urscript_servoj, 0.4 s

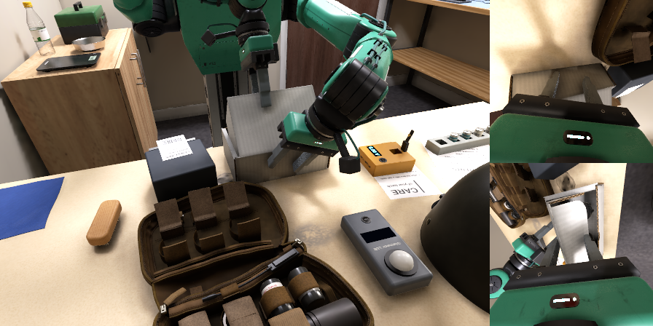R joints 128 17 -122 111 -90 60 1, 578 -30 140, 45 0 -89, -89 0 -45, 50. L joints 81 6 -72 47 104 -100 39, 685 -14 49, -40 -34 -85, 0 -93 38, 48. Torso joints 446. Base. Camera 1147 -191 406, -80 16 -58, 23 97 -5
servoj([2.2382, 0.2937, -2.1282, 1.9366, -1.5653, 1.0402, 0.0172]) # right
rq_move(140) # right
servoj([1.4093, 0.1092, -1.2622, 0.8286, 1.8110, -1.7527, 0.6768]) # left
rq_move(145) # left
set_torso([0.446])
set_base([0.000, 0.000, 0.0000])

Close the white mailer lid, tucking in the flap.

servoj([2.2279, 0.2606, -2.1784, 2.0113, -1.7573, 1.0110, 0.2051]) # right
servoj([1.4103, 0.1082, -1.2620, 0.8267, 1.8115, -1.7542, 0.6757]) # left
set_base([0.000, 0.000, 0.0001])
